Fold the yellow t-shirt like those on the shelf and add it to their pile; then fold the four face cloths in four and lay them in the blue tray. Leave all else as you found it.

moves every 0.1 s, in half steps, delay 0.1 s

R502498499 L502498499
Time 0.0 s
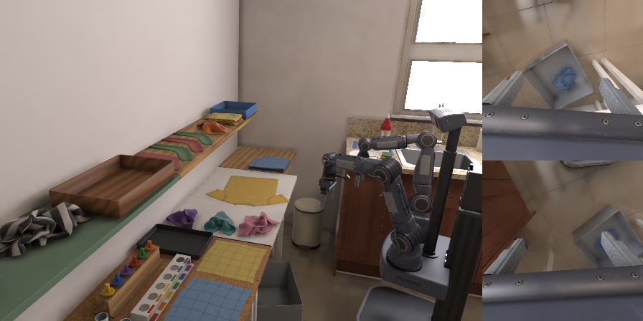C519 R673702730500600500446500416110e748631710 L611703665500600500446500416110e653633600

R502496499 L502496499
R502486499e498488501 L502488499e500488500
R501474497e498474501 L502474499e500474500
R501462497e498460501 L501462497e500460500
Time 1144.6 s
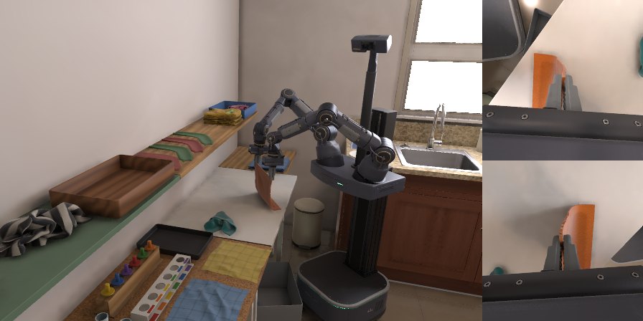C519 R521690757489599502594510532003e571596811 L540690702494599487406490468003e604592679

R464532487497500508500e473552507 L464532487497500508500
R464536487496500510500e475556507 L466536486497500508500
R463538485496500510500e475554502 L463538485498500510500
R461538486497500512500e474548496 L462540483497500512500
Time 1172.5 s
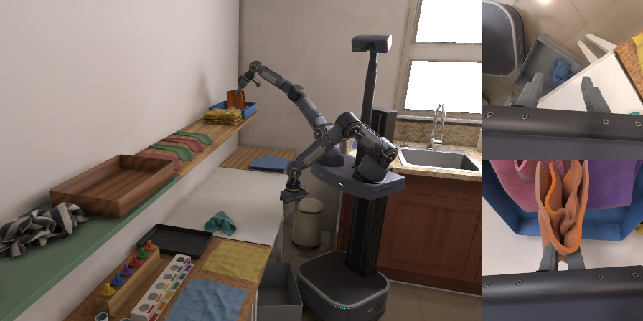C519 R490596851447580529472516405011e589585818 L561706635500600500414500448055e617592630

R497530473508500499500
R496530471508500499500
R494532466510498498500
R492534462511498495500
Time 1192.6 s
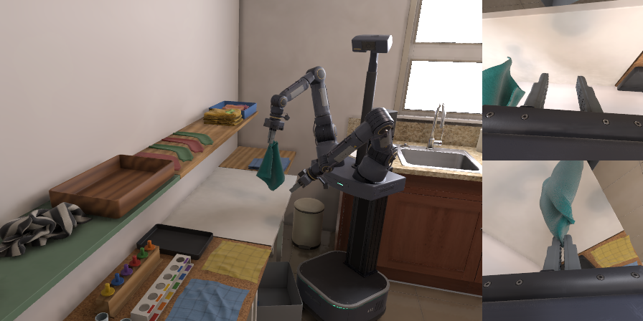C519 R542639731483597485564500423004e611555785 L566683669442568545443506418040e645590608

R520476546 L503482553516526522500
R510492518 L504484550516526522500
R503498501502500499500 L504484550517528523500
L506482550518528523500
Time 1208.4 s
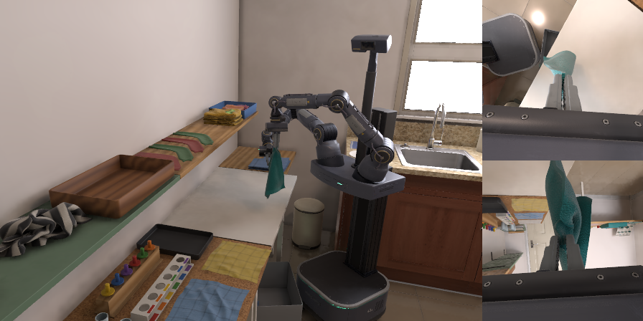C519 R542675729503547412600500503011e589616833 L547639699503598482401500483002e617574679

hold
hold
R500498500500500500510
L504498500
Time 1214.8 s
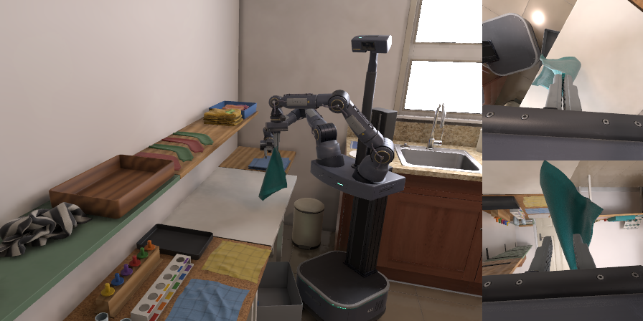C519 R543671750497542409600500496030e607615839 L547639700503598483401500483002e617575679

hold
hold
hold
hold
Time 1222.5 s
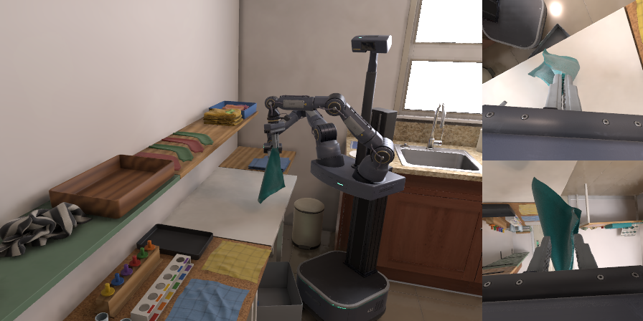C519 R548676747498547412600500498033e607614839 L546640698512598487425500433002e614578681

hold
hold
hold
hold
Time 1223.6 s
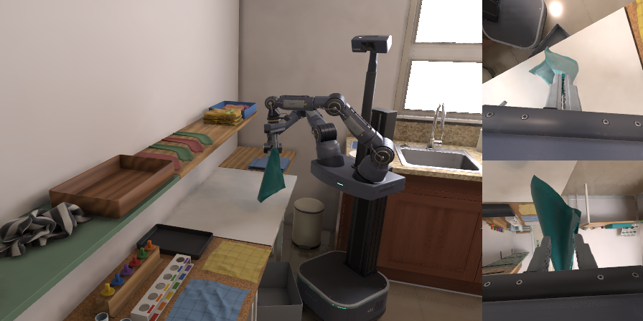C519 R548676747498547412600500498033e607614839 L546640698512598487425500433002e614578681

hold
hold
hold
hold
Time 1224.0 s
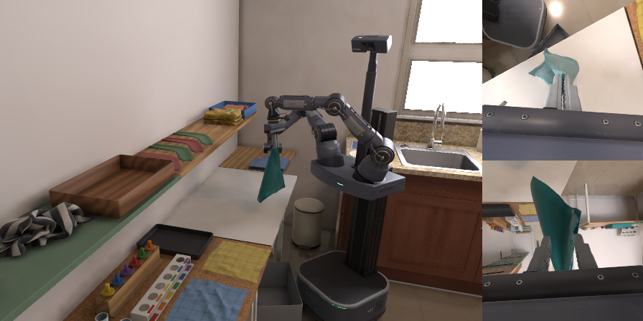C519 R548676747498547412600500498033e607614839 L546640698512598487425500433002e614578681

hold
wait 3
R515502478506506499500
R525504457511512500500
R534506446515514500500
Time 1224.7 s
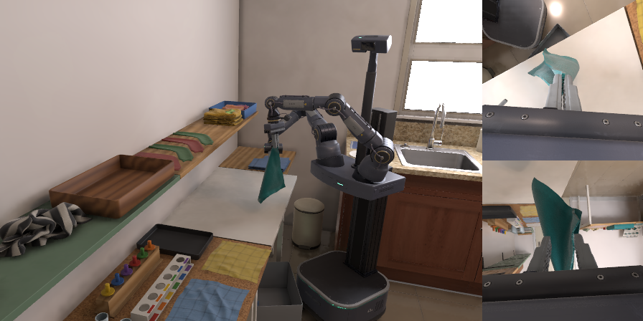C519 R551677742494551414600500493033e607610838 L546640698512598487425500433002e614578681

R532506447515514500500
R532506447514514498500
R528508449513514499500
R516522445510510498500
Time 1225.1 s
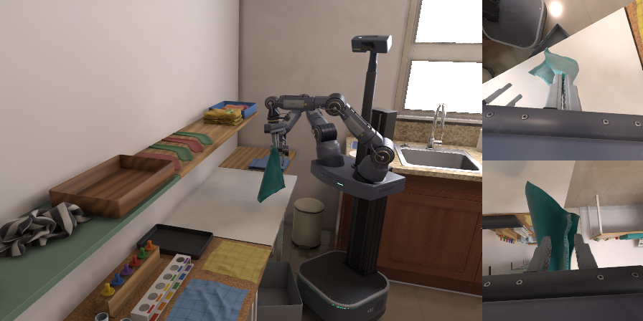C519 R557679731486559421599500483033e601601833 L546640698512598487425500433002e614579681

R501532447
R495530457
R497522468
R499516477
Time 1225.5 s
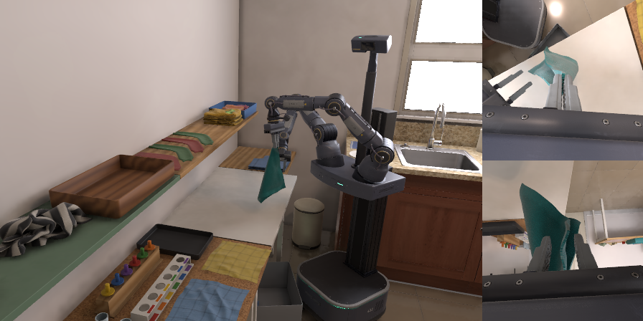C519 R556684723486560421598499482033e588603828 L546640698512598487425500433002e614579681

R500516478
R499516477
R500514478
R500508485
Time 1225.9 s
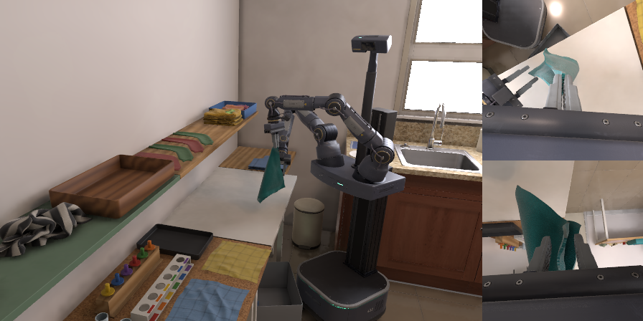C519 R555688719486560421598500482033e581606825 L546640698512598487425500433002e614578681

hold
hold
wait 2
R502498499501500502467
hold
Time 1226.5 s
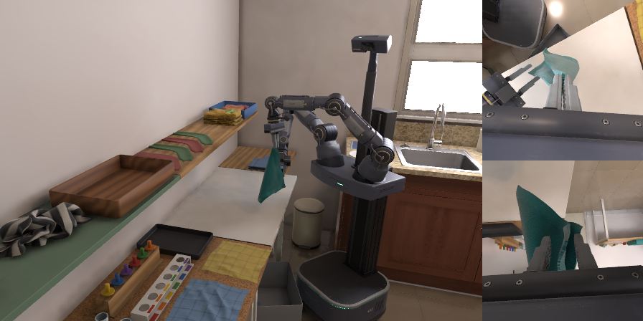C519 R555688718486560421598500482033e580606825 L546640698512598487425500433002e614578681

hold
hold
hold
hold
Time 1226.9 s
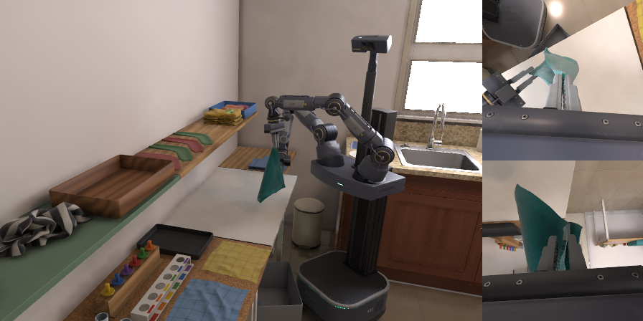C519 R555688718486560422598500482003e580606825 L546640698512598487425500433002e614578681

hold
hold
hold
hold
hold
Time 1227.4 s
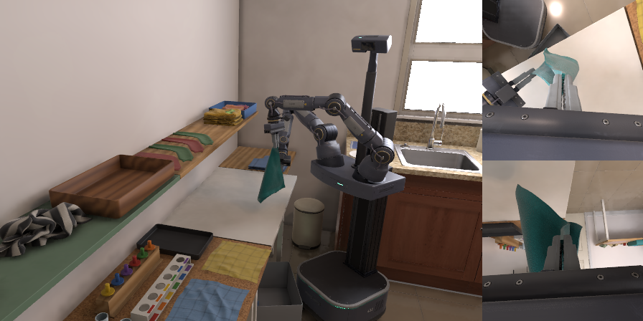C519 R555688718486560422598500482003e580606825 L546640698512598487425500433002e614578681

hold
R510488519510494498500 L511502500500504500500
R515478541520488496500 L517504499501508502500
R513472551527486497500 L521504498501510502500
R507472551529486496500e539400455 L519504498503512501500
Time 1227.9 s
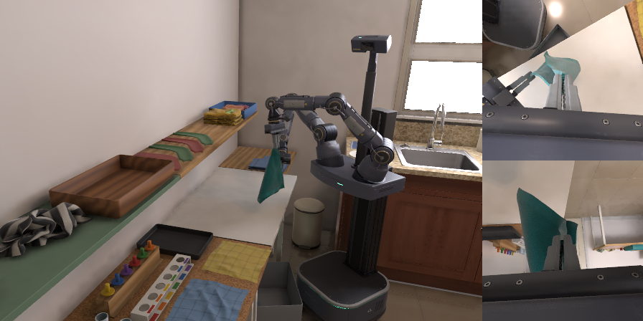C519 R557685725491569428599500488003e586592821 L548641698511599487422500437002e616576680

R500472552529486496500e538410451 L516508502503512501500
R497472554527486497500e536424452 L516510502503510501500
R494474553526486500500 L519512505501510502500
R491476550527484502500 L519514505501512502500
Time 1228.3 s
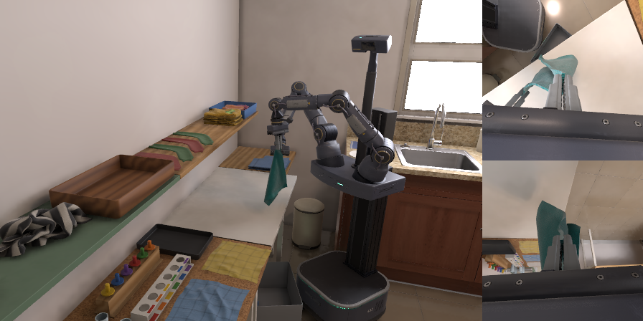C519 R556680735498581441600500497003e593576811 L551643698510599487418501442002e619573678

R487476547529484501500 L519520509501512502500
R483478546529484501500 L519524509503512501500
R483478546527486502500 L523526512503512501500
R482480545528486503500 L523528514503510501500
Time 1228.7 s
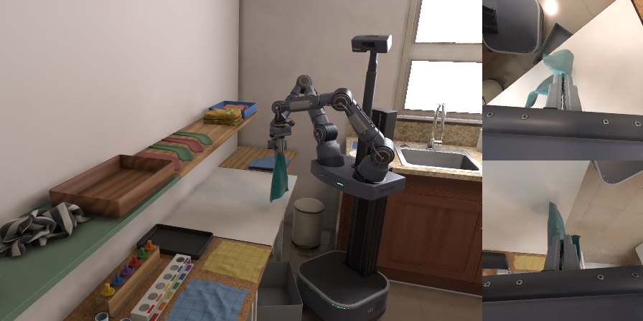C519 R553676744503591458600500508003e597568803 L554647700507599488414500450002e621571677

R479480544528486503500 L525532518503510501500
R476482541528484503500 L523534518503512501500
R477484538528486505500 L524538520503512501500
R477486534527486506500 L523540523501512502500
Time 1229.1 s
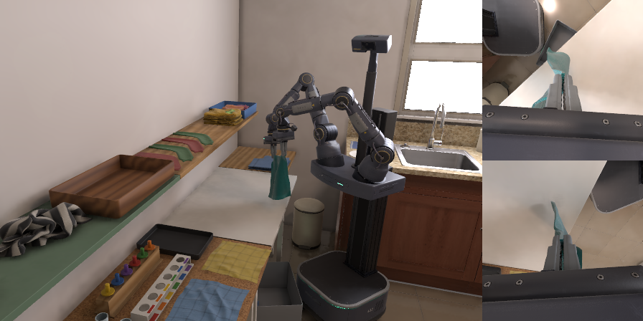C519 R547672754504598479598500518003e597565799 L559655704506599489410501457002e622570678

R482486534527486506500 L519542524501512502500
R487486536527484508500 L513544525503512501500
R493486535527484508500 L508546523503512501500
R498488531525486507500e505496496 L504544520503510501500
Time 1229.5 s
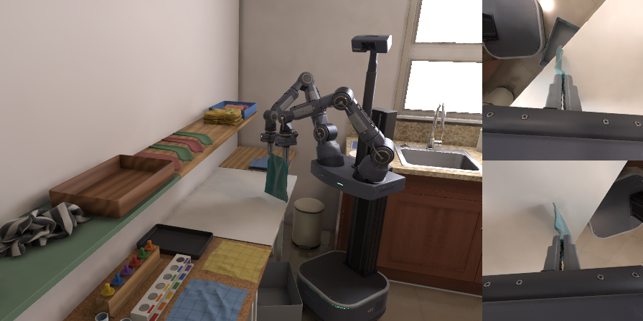C519 R544669761501600496596500527003e597564796 L561663709504599489407500464002e620572680

R500492520515492504500e503500501 L504528514
Re501500502
L502498499501502502500
hold
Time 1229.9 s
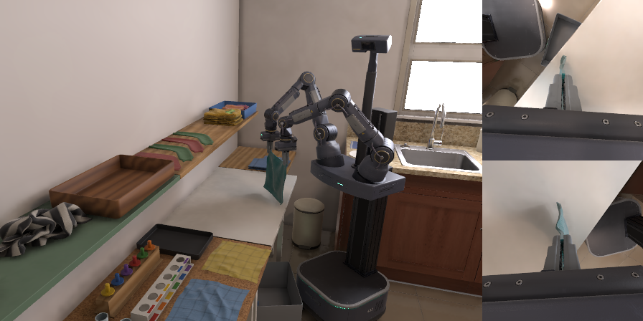C519 R543668764499600505595500532003e598564796 L562668711504599490406500467002e619573681

R504498498
hold
hold
R504498498
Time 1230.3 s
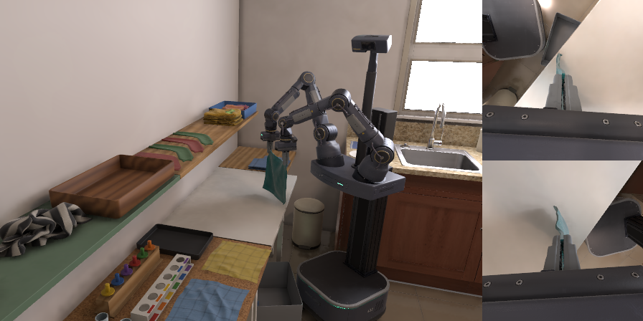C519 R543668764499600504595500532003e598564796 L561668711503599490405500468002e619573680

hold
R504498498
R504498498
hold
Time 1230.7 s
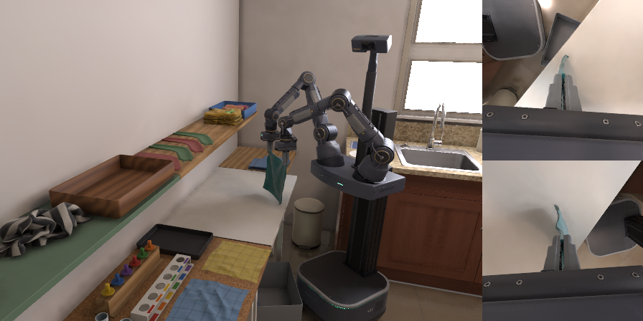C519 R544668764499600504595500532003e598564796 L561668711503599490405500468002e619573680

hold
hold
hold
hold
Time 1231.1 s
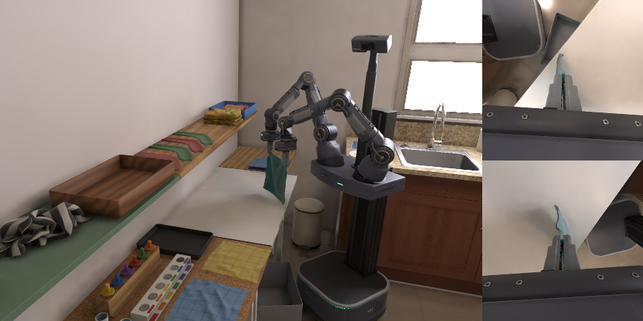C519 R544668764499600504595500532003e598564796 L561668711503599490405500468002e619573680

hold
hold
hold
hold
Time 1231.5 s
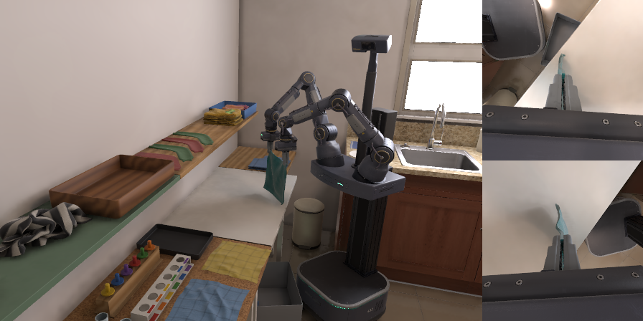C519 R544668764499600504595500532003e598564796 L561668711503599490405500467002e619573680

hold
hold
hold
hold
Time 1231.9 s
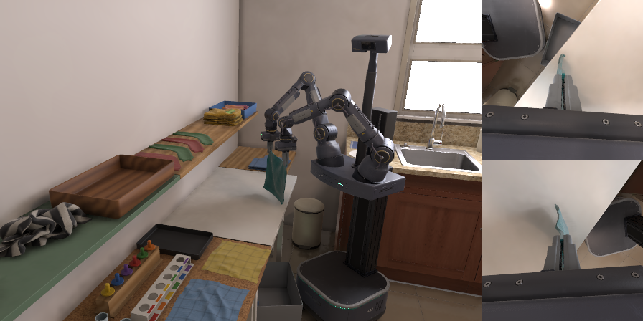C519 R544668764499600504595500532003e598564796 L561668711503599490405500468002e619573680

hold
hold
hold
hold
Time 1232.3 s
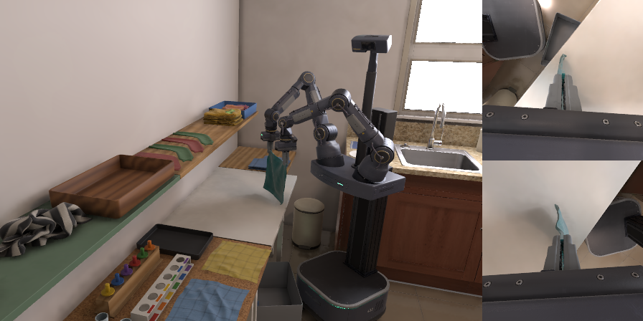C519 R544668764499600504595500532003e598564796 L561668711503599490405500468002e619573680

hold
R499512498 L499512498
R497526497e470528526 L497526497
R493536494e460538534 L492536497
R491532495501498502500e462536529 L490534498
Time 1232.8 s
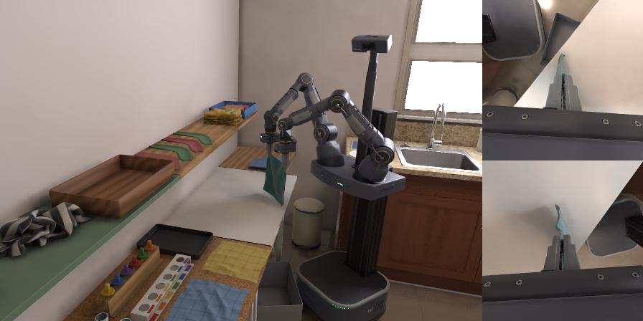C519 R542674763499600504595500532003e593568800 L560674710504599490405500468002e617575681

R483524492 L484524494
R476514491e465534519 L476514489499500503500
R471510488499500503500e466538521 L470510487
R470510487500500504500e468534516 L471512488499500503500
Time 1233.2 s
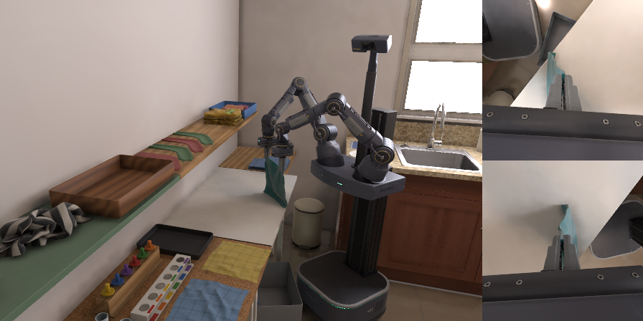C519 R537677761497600504595501532003e586575805 L554677709503599489405499467002e613579682

R473514488500500504500 L473516488500500504500
R474518489498500505500e471534513 L474520489500500504500
R476520491498500505500e471540519 L475520491498500505500
R475522493498500505500e472540516 L476522491498502505500
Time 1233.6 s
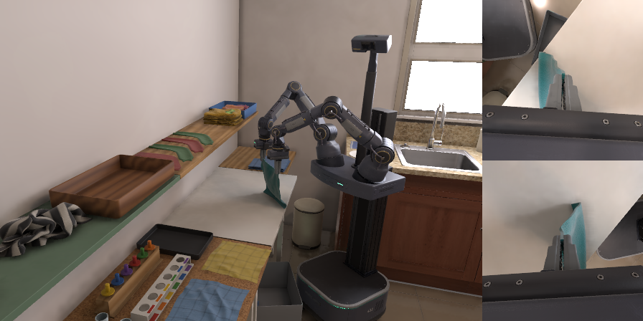C519 R531681759494600503595504532003e580582808 L548682707500599488406496467002e610584682

R474526489499500507500e469544513 L474524489499502507500
R470528487499500507500e467550514 L470528487499500507500
R469528487499500507500 L469530487499500507500
R467530488497500508500 L469532487497500508500
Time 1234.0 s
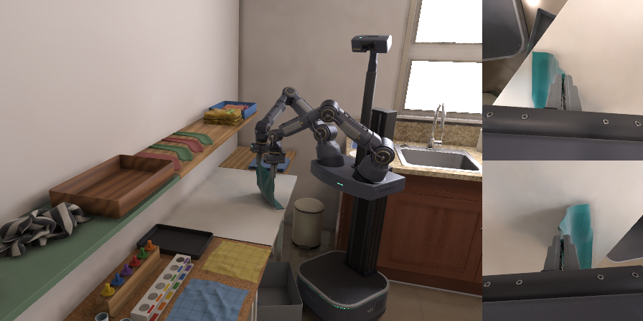C519 R524688757490600502594508532003e573591810 L542688704496599488406492468002e606589683

R469530487497498508500e471542504 L469530487497500508500
R469530487499500507500e469556509 L469530487499500507500
R466532486497500508500e470556506 L466532486497500508500
R463536485498500510500e472558505 L463538485498500510500
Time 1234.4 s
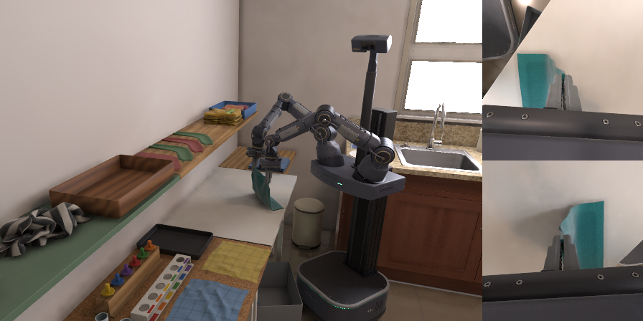C519 R518694755486599501594513532003e568601811 L536694702492599486406487468002e602595684

R461536486496500510500e474560505 L463538485496500510500
R463538485496500510500e474558500 L462540483496500510500
R461536486496500510500e475550493 L461536486498502510500
R466534486498500510500e481546497 L464534487498502510500
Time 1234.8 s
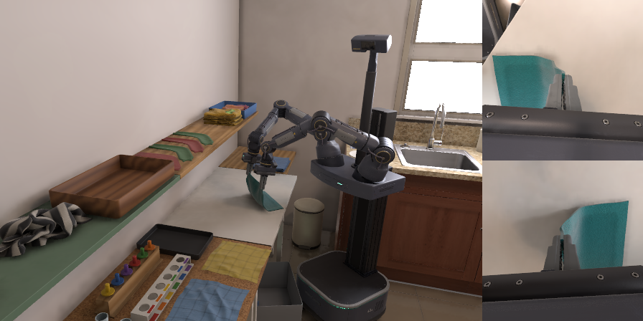C519 R510702752480598498593519531003e563612811 L527702699486598484407481468002e599603685

R478522490499500507500e485538496 L476522491
R492506497
hold
hold
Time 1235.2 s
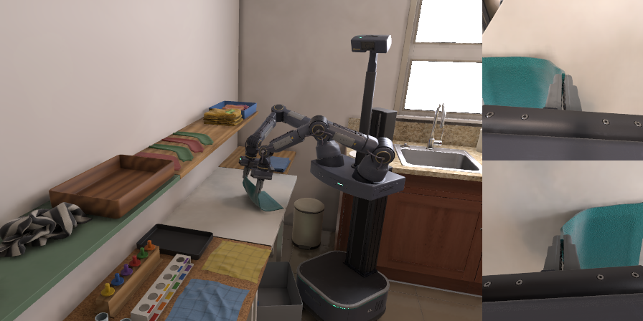C519 R506705751477597498592522531003e561616811 L524705698483597483408478469002e598607686

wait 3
R502496499
hold
hold
R502498499
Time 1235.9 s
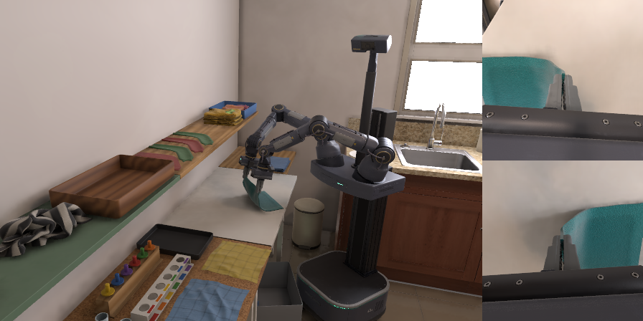C519 R506705751477597498592522531003e561616811 L524705698483597483408478469002e598607686

hold
R505500502499500503500 L512500503499500503500
R514504507500500504500 L527504512500500504500
R521506513498500505500 L541506519498500505500
R524508516498500505500 L546506522498500505500
R529510516498500505500 L546510522498500505500
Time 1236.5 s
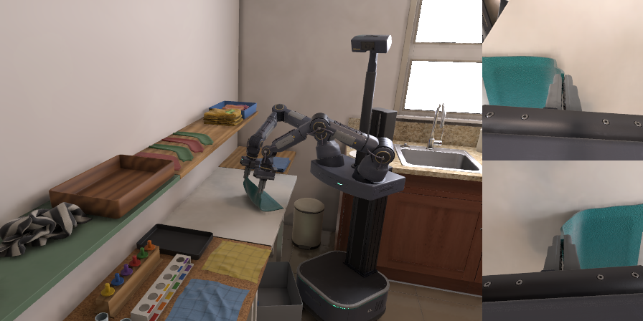C519 R509706753475597497592525531003e564616814 L531706701480596482408475469002e600602689

R535514516498500505500 L543514519498500505500
R539516516498500505500 L542518517
R543518519500500504500 L542518517500500504500
R542518517500500504500 L543518519498500505500
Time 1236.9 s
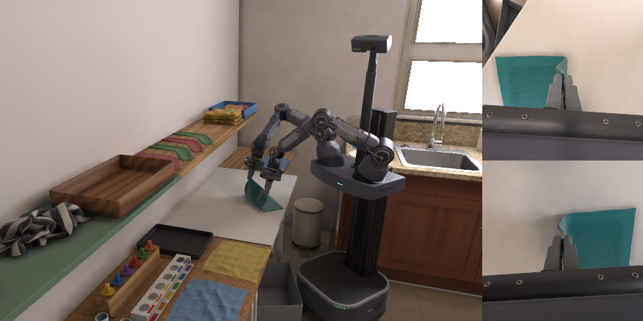C519 R516710757472596496591528531003e568615818 L539710705477596481409472469002e603598694

R542518517498500505500 L543518519498500505500
R539522516498500505500 L539522516498500505500
R537528515498500505500 L536528513499500507500
R533530510499500507500 L533530510499500507500
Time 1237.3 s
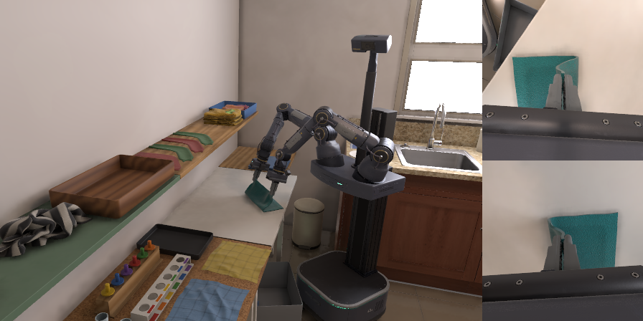C519 R523714760469595495590531531003e572618823 L546714708474594480410469469002e607597703

R530530509499500507500 L530530509498500505500
R530530509499500507500 L530530509498500505500
R531530511497500508500 L530530509497500508500
R528530510 L530532509
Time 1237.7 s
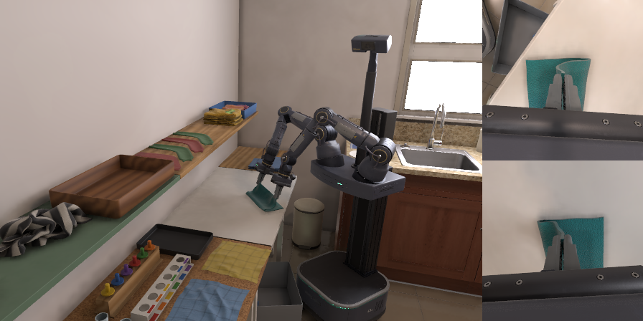C519 R530721762464593493588537530003e576625827 L552722711469593478412464470002e610600712

R525532507498500505500 L525532507498500505500
R519532505498500505500 L519532505498500505500
R517532504499500507500 L518532506498500505500
R514524503 L515524504500500504500
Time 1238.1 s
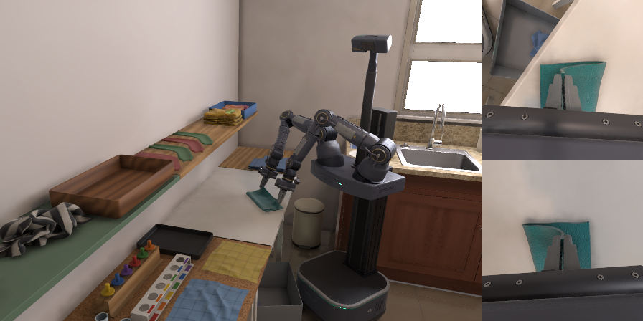C519 R533727763461592492587540529003e580633831 L556728712467592477413461470002e613606720

R509512501 L509512501
hold
hold
hold
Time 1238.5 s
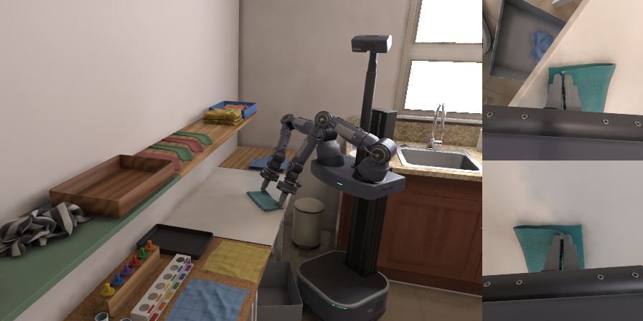C519 R535730764460591492587541529003e581636831 L557730712466591477413460470002e613607722

hold
hold
L501498502
hold
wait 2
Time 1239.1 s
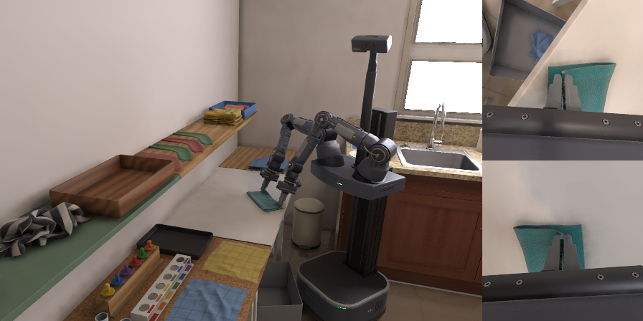C519 R535730764460591492587541529003e581636831 L557730713466591477413460470002e613607722

R503498501500500500510 L502500499498500501510
R503500501 L504500500498500501511
L504500500
R504502498500500500513 L504500498501500502517
Re498496501 L504502498
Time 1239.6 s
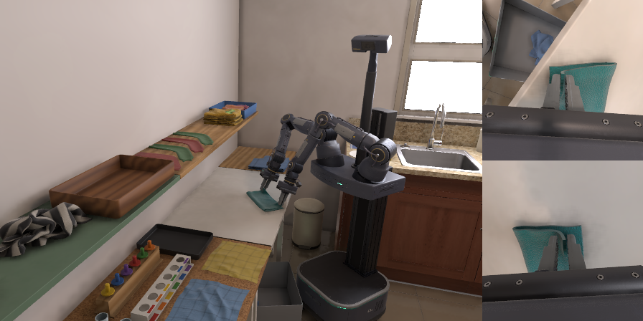C519 R535730764460591492587540529019e581636831 L558731713466591477413460471019e614608723

R506500499 L504500500
R510492502 L508492503
R517484504 L514484507500500500503
R519480505 L518480507
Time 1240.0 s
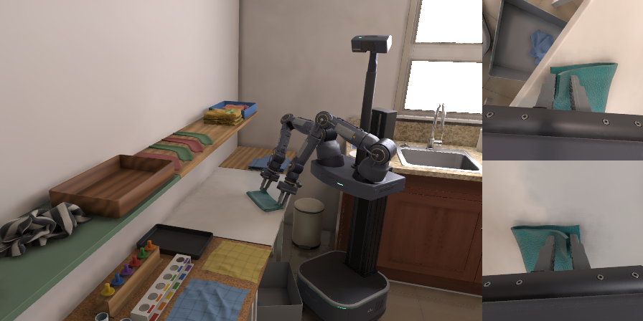C519 R536730764460591492587540529020e581634832 L558730713465591477414459470023e615606724

R519480505501500502504 L520480507
R519480505 L518480507
R521476504500500500510 L518478507500500500507
R525462507 L523464508
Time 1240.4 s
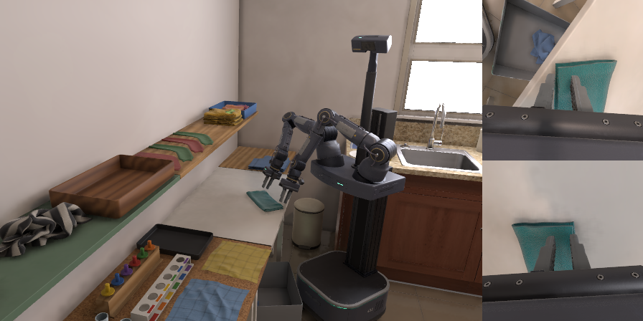C519 R540726765460591492586541530030e584631833 L562726715465591477414459471029e618602725

R525452507 L525452509
R519462505 L520462507
hold
hold
